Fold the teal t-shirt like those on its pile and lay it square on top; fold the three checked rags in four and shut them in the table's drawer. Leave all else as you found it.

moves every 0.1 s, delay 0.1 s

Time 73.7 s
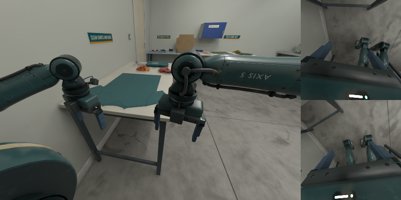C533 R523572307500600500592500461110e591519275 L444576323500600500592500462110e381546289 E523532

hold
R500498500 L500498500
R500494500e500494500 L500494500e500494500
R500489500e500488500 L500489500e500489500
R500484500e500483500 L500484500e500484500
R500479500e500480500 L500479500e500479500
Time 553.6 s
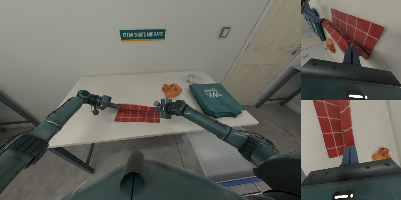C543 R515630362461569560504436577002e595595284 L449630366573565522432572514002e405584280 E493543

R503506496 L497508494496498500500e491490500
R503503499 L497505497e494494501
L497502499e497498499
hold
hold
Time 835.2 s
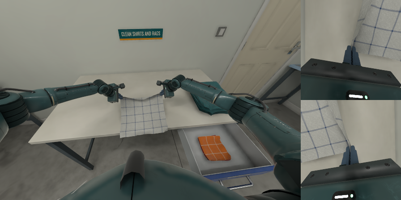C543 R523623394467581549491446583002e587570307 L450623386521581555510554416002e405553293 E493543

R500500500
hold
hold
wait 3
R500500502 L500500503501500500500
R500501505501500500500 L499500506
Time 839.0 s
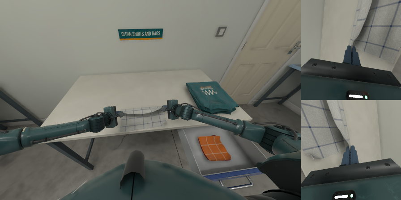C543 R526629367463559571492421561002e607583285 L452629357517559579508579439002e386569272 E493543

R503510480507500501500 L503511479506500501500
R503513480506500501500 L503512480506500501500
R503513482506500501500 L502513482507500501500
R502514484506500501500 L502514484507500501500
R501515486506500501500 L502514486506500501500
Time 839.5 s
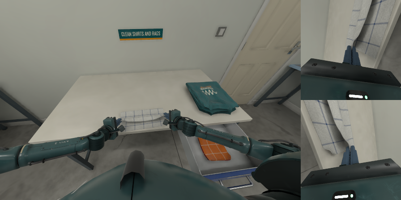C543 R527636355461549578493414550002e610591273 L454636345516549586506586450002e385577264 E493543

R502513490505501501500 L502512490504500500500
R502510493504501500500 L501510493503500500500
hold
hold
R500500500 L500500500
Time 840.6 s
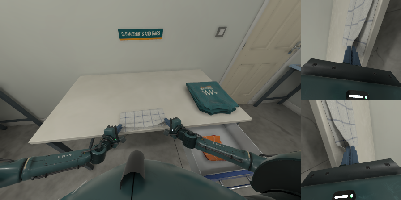C543 R528642349461542582494410543002e609597264 L455641339516542589506590457002e387583260 E493543

R501504496502500500500 L502504495502500500500
R500504497502500500500 L501505496
R500505498 L501505498501500501500
R500504499501500500500 L500505499
L500503499501500500500
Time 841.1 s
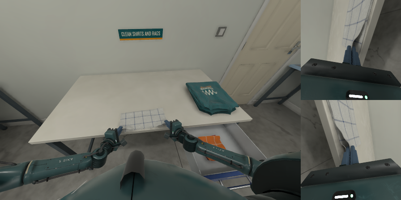C543 R528644347461540583495409541002e608599261 L456644337516540590505591459002e388585259 E493543

hold
hold
hold
R500499500500500500510 L500498501500500500510
R500498500500500500513 L500497501500500500513
R501497500 L499497500
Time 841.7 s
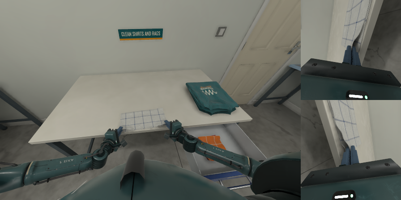C543 R528644347461539583494409541003e608599260 L456644336516539591505591460003e388586258 E493543

R502498498 L499498498e498496502
R503498495 L498498494
R504499491500500500503 L498499490500500500503
R506498488 L498499486
R507498485e509494491 L497499484
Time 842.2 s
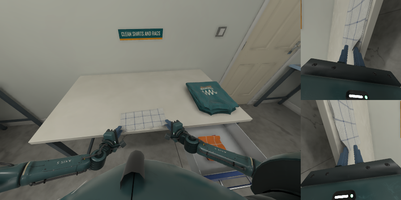C543 R529643345461539583494409541018e609598259 L455643334516539591505591460018e386585258 E493543

R508496483e511492491 L497496482
R508493483500500500506e512490490 L497492482500500500506
R507487485e512489492 L497487483
R506483488e512488496 L498484486
R504488493e508491499 L499488492
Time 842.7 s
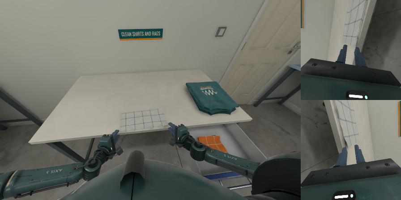C543 R533641337461540583494409541024e615593254 L454640326516539591505591460024e383582253 E493543

R501496498
hold
hold
R498498502498502502500 L499500499
R497495503495504503504 L498500497500500500503
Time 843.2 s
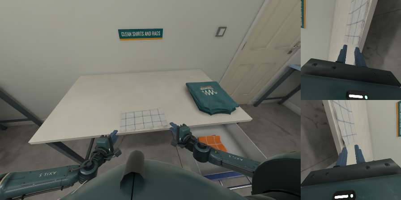C543 R534636335461539583494409541024e617591254 L453636323516539591505591460024e381581251 E493543

R494491505492506504500 L496500495
R492489505490508505504 L495500494
R489488506488510506500 L495500494501501500500
R488488507487511507503 L495500494501501500504
R486489507487510507500 L494500493
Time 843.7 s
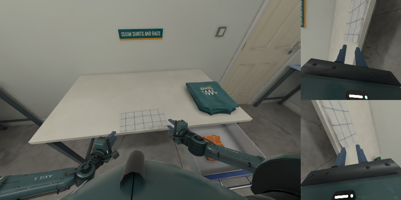C543 R531632337468549581508416554031e614593260 L451636321516539591505592460027e380580249 E493543

R486490506487510507503 L494500493
R485492506487510506500 L494500494501501500500
R484494506486511506503 L494500495501501500505
R483497506487511506500 L493500496
R482499506487511506503 L494500496
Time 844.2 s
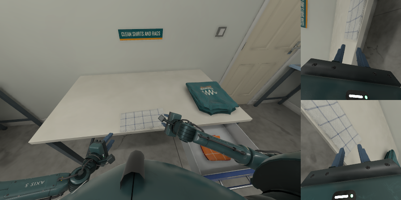C543 R523627341476564573530433569040e604598269 L448636317517538591504592461036e377578246 E493543

R482500506488512506500 L494500496
R481501506489514505504 L494500496501500500504
R480502506489514504500 L495500496
R478502507489514503503 L494501497
R477501507489514504500 L494501497
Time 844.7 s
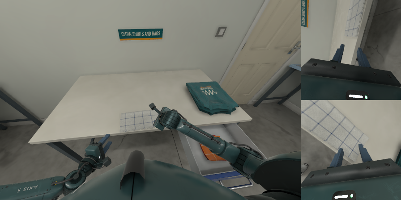C543 R513628344485577562552453571047e586605278 L445636315517537591504592462040e376576243 E493543

R476501506489514504503 L494501497500500500504
R475501506489514504500 L494501497
R473501506489514504503 L494501498
R472501505489514504500 L494501498501500500500
R472502504489514503503 L494501498501500500504
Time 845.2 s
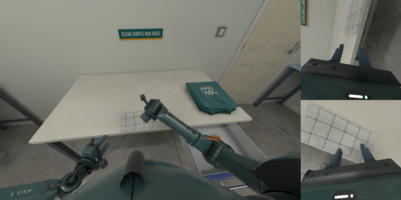C543 R500628348493588548573471562056e564606285 L442637314517537591504592462044e375574241 E493543

R472501504489513504500 L493501497
R472501504490512504500e467487511 L494501497
R482500502494508502500e487485516 L496501498
R494500501498503501500e509484520
R500500500e520482522
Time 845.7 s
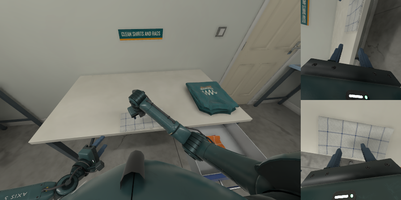C543 R486629350497594533586486548059e547600291 L439637312517536592504593462048e374572239 E493543

Re520480522
Re517478522
Re515476521
Re513474520
Re511472519
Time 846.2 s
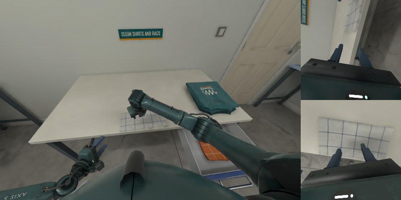C543 R486629350497594533587486548059e556589303 L439637312517536592504593462048e374572239 E493543

R500500499499500500503e508471518 L500500500500500500503
R490501500496505501500e492479512 L497500500
R478502502492510503500 L494501499
R468508502490513503500 L492501498
R466515502491514502500 L492502497
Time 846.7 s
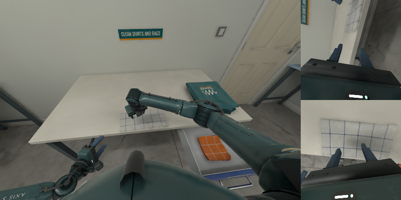C543 R482629350497596528590490542062e554578310 L437637312517536592504593462051e373572238 E493543

R467523502492514502500 L491502497
R468528501493513502500e453495488 L491501497
R473526501494511502500 L493501498
R479520501496508502500 L495501499
R489512500498505501500 L497500500
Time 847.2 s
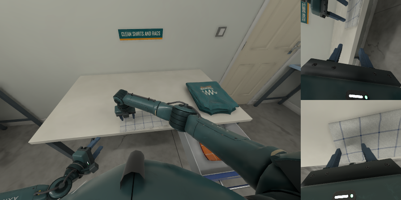C543 R467640351499599515598498521062e529576304 L433638311517536592504593462051e372569236 E493543

R496505500
L500500500
hold
hold
hold
R500502500
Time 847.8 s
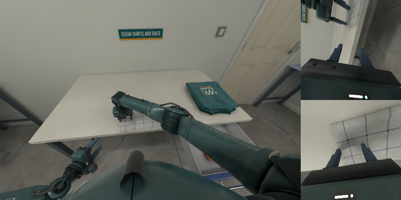C543 R463644351499599512599500515062e523575302 L432638311517536592504593462051e372569236 E493543

R500505500
R500506500
R500506500
hold
hold
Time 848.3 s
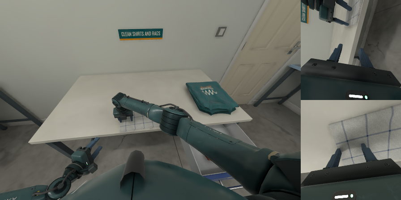C543 R463646352499599512599499515062e522576301 L432638311517536592504593462051e372569236 E493543

hold
R500501500
R500503500
R500504500
R500504500
R501505500
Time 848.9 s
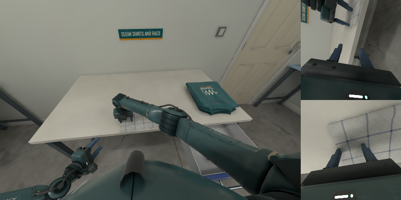C543 R463648352499599512599500515062e522576301 L432638311517536592504593462051e372569236 E493543

R501505500
R501506500
R501505500
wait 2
R501504500500500500492
R503504500
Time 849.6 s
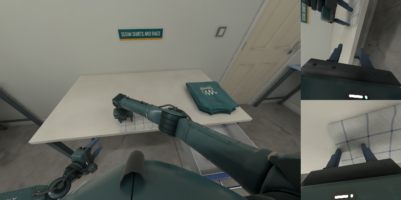C543 R462648352498599512599500516062e521576301 L432638311517536592504593462051e372569236 E493543

R504504500500500500490
R505505501500500499494
R505505501500500499490
R505505501
R505504500500501500495
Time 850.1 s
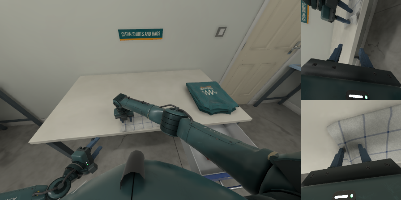C543 R464648352498599512599500516041e523577301 L432638311517536592504593462051e372569236 E493543

R506505501
R506505501500500499494
R506505501
R506505500499500499493
R506505500
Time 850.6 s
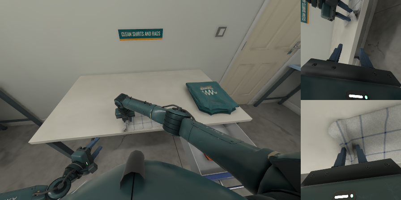C543 R465648352498599513599500516031e525578302 L432638311517536592504593462051e372569236 E493543

R506505501500500499494
R506505501
R506505501500501499493
R506505501
R506505501500500499493
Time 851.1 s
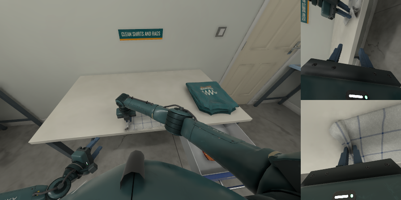C543 R467648352498599513599500516015e527578303 L432638311517536592504593462051e372569236 E493543

R507505501500500499493
R507505501499501499495
R505505500499501500495
R503505500500500499495
R503505500500500499495
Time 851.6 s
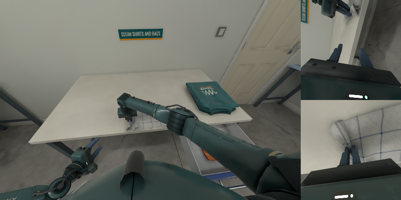C543 R468648353498599512599500516009e529579303 L432638311517536592504593462051e372569236 E493543

hold
hold
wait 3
R503501500499501500500
R503496500498501500500
R504490500497500501500
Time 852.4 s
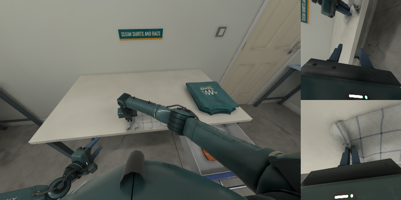C543 R469647353498599513599500516007e530579303 L432638311517536592504593462051e372569236 E493543

R504484500497500503500
R505481501497500504500
R506480501498500505500
R508479502498500507500
R510479502498500508500
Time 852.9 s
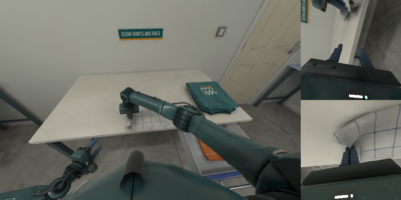C543 R471639353492599508599506516004e537579306 L432638311517536592504593462051e372569236 E493543

R513482502498499508490
R514486502499499508500
R515491502499500509500
R516494503498500510500
R518495504498499510500
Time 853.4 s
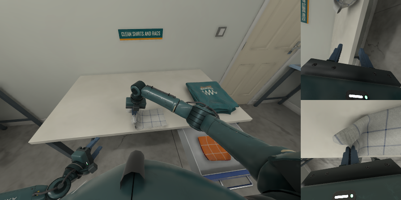C543 R478631354477597506596522516003e551581308 L432638311517536592504593462051e372569236 E493543

R520496504498499510500
R521496503498500510500e530505495
R521497503498500510500
R520499504499499510500
R519502504499499510500
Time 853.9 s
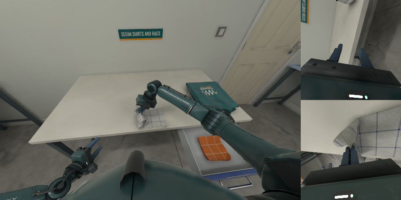C543 R487629355461592503591538515003e567585305 L432638311517536592504593462051e372569236 E493543

R518504504498500510500
R518506503498500510500
R519509503498500510500
R518510503499499510500
R516511503499499509500
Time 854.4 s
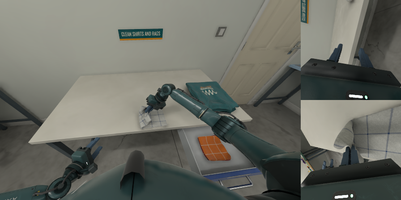C543 R498631357444583499582556515003e577589300 L432638311517536592504593462051e372569236 E493543

R515512503499500509500
R513512503498500509500
R512513502498500508500
R509511501499500506500
R506509501500500504500
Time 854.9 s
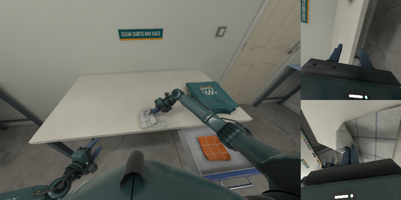C543 R505637358432573497572568514003e580593295 L432638311517536592504593462051e372569236 E493543

R503504501
hold
R500500500
hold
hold
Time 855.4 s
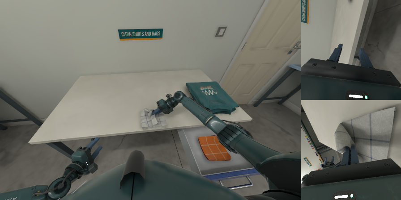C543 R508640359429570497569571514003e581594294 L432638311517536592504593462051e372569236 E493543

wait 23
R502500500500500501500
R504500500
R506500500500500501500
R507500500500500502500
R508501500
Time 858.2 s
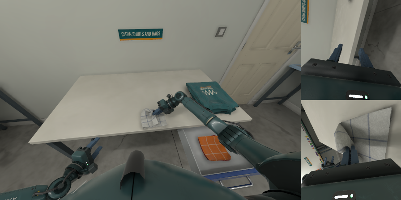C543 R509640359428569497568572514003e581595294 L432638311517536592504593462051e372569236 E493543

R509502500500500502500
R509503501
R509503501
R508503500500500501500
R508504500
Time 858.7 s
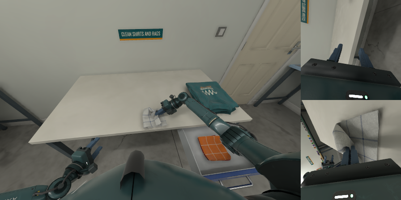C543 R513641359426567497566573514003e583595292 L432638311517536592504593462051e372569236 E493543

R506504500500500501500
R504502501
R502501501
hold
R500500500
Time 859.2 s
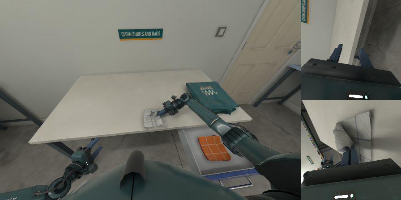C543 R516642359425566497565574514003e584595292 L432638311517536592504593462051e372569236 E493543

hold
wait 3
R499499500500500500510
R497497499500500500523
R495495499
R495494499500500500523
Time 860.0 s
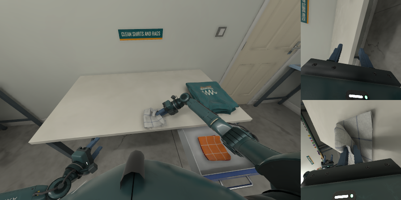C543 R516641359425566497565574514021e584595292 L432638311517536592504593462051e372569236 E493543

R495494499
R496494499500500500509
R501495499
R507495500
R514496502
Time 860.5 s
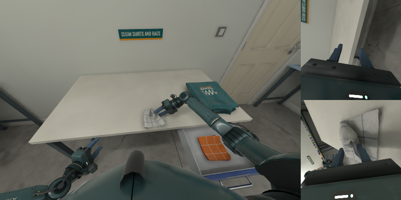C543 R515638358425567497566574514044e585595292 L432638311517536592504593462051e372569236 E493543

R519495503500499500496
R521490503
R519486502500500499494
R515482501500500495500e515488502
R510482501501500490500
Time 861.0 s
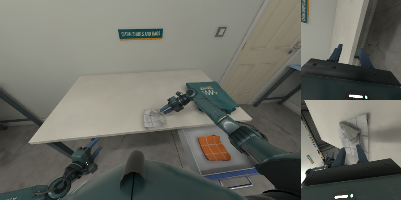C543 R523634359426567497566574515034e590593291 L432638311517536592504593462051e372569236 E493543

R505488500501500492500
R502496500
hold
hold
hold
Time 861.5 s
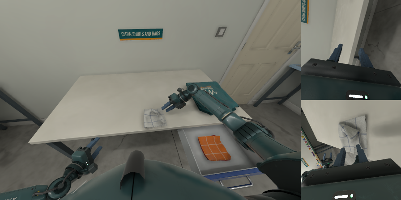C543 R526629360433574497573567515034e593589293 L432638311517536592504593462051e372569236 E493543

hold
R499500500
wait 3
R499499500502498500500 L503498504497500500500
R498498499504495500500 L506497508494500500500
R497498498507493499500 L510495513490500499500
R496498498509491499500 L513494515486499499500
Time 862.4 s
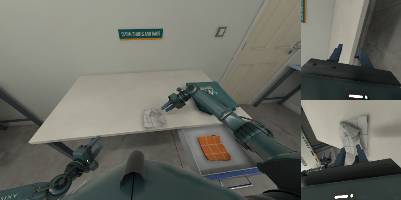C543 R526629360432574497572567519034e593588293 L433638312517540590504591459051e372568237 E493543

R495498498510489499500 L516493517484499499500
R494497498511488500500 L517493518483500499503e503492528
R494497498511488499500 L518494518483500499500
R494498498511488499500 L518496518483499499500
R493498498511488499500 L519498517482499499500
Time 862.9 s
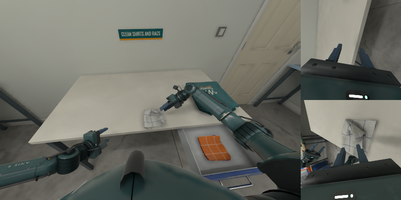C543 R523627359434575498567559545034e593588293 L442634322517563576507576435054e373565248 E493543

R493500498511488499500 L519499517482500498500
R493500498510488498500 L520501516484500497500
R493500498509487497500 L521502516486500496500
R493501497509486496500 L522501517487501496503
R492502497509486495500 L523501518488502495500
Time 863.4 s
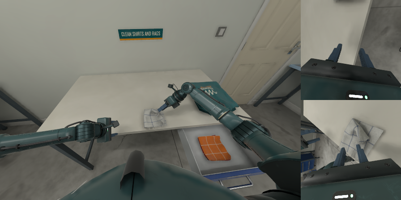C543 R519627358437578497555546570034e591588294 L452634331520581555510554416054e380562267 E493543

R491502497508487494500 L524502518489502494500
R491501498508487494500 L524502518489501494500
R491501498508486494500 L524501518489502494500
R490502498508486494500 L525502517490502494500
R490502498509487494500 L525502517490501494503
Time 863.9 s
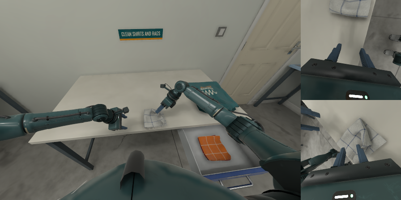C543 R515628356446584495540531586034e587586298 L464634340529588538512536407057e391561281 E493543

R491503498509487494500 L525503516489501494500
R491503498508486494500 L524503515489502494500
R491503499508486494500 L525503513490502494500e527506517
R491505498507486494500 L526503513491501492500
R491507497506485494500 L526504513493501491500
